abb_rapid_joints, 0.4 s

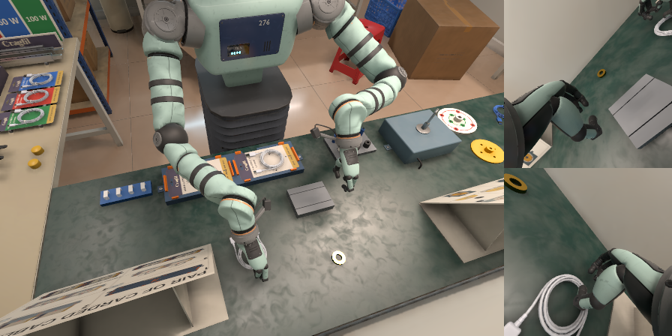R joints 51 19 -25 67 42 -78 46, 650 -139 22, -1 0 -100, 99 11 -1, 16, tips 14 19 90, 14 59 92, 5 36 63. L joints 51 46 -46 114 63 -104 95, 517 147 101, 0 0 -100, -100 0 0, 12, tips 14 -22 91, 14 -57 92, 5 -37 62. Torso joints 233. Base. Camera 832 -221 723, -56 18 -81, 28 96 2
T_ROB_R: MoveAbsJ [51.4,19.0,-24.7,67.3,41.7,-77.6,46.5], vmax, fine, tool0;
T_ROB_R: g_MoveTo 16.1;
T_ROB_R: Set_thumb [13.8,19.1,90.5];
T_ROB_R: Set_index [13.9,59.3,91.9];
T_ROB_R: Set_middle [5.5,36.4,62.8];
T_ROB_L: MoveAbsJ [50.8,45.7,-45.6,113.6,63.3,-103.8,95.3], vmax, fine, tool0;
T_ROB_L: g_MoveTo 12.4;
T_ROB_L: Set_thumb [14.4,-22.0,90.6];
T_ROB_L: Set_index [14.2,-57.1,91.8];
T_ROB_L: Set_middle [5.4,-36.9,62.1];
Set_torso [233.5];
Set_base [0.0,0.0,0.0];

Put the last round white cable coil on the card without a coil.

T_ROB_R: MoveAbsJ [51.0,18.9,-25.0,66.6,40.9,-76.0,46.2], vmax, fine, tool0;
T_ROB_R: g_MoveTo 11.3;
T_ROB_R: Set_thumb [14.3,23.1,90.5];
T_ROB_R: Set_index [14.4,55.3,91.9];
T_ROB_R: Set_middle [5.5,36.4,62.9];
T_ROB_L: MoveAbsJ [50.8,45.7,-45.6,113.5,63.3,-103.7,95.3], vmax, fine, tool0;
T_ROB_L: g_MoveTo 12.5;
T_ROB_L: Set_thumb [14.6,-22.0,90.4];
T_ROB_L: Set_index [14.0,-57.3,91.9];
T_ROB_L: Set_middle [5.4,-36.9,62.2];
Set_base [0.1,0.2,0.0];
